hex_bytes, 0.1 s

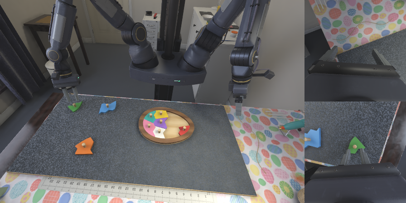R -400 533 542, 8 95 -31, -97 0 -23, 30. L 409 459 452, 31 93 -18, -50 0 -87, 110. Base. Camera 593, 2 71 71, 100 -3 0

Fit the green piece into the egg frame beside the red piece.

81A803854800800800BA2800800800800800800000800800800
